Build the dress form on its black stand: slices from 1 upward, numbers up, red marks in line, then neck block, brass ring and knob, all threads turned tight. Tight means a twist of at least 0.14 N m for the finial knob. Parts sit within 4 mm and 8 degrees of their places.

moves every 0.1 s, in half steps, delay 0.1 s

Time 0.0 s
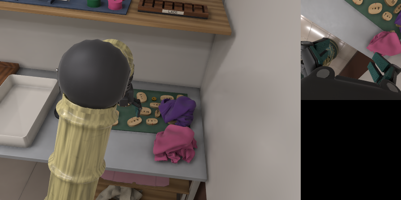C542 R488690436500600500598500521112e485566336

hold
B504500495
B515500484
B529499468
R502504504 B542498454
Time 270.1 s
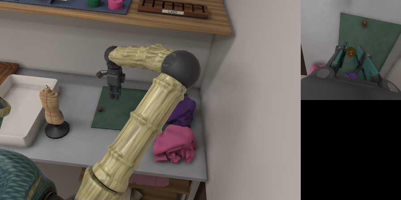C542 R472715494501600500517500598026e532607403

R400448440e458454483
R398446444e453456487
R395444448e449460488
R395440454e445462490
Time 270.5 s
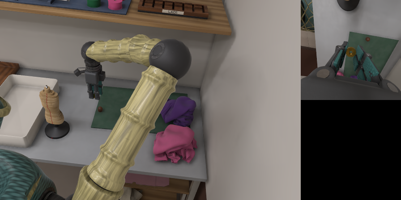C542 R450704481501600500517500598026e522596399

R395438464e440466493
R395436472e436468497
R405442483e441476501
R422450493e451482504
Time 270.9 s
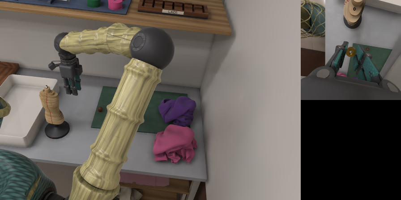C542 R428690473501600500517500598026e509588397

R446462500e465490504
R470478503
R486490502
hold
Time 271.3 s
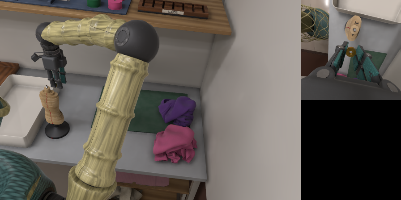C542 R415682472501600499517500598026e501585398

hold
hold
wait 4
R494498499
R486498500
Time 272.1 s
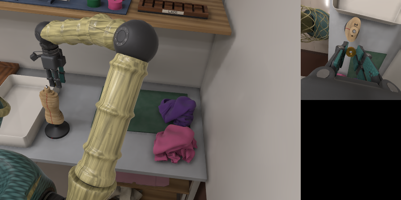C542 R414682473500600499517501598026e500585398

R470500501
R454500501
R447500502
R452500501
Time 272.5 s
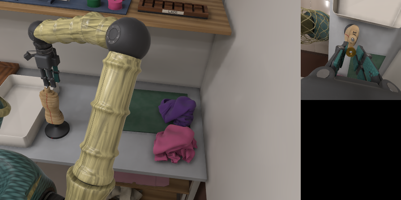C542 R407681473501600499517501599026e495585400

R466504500
R482508500
R494512501
R500512500e503506508
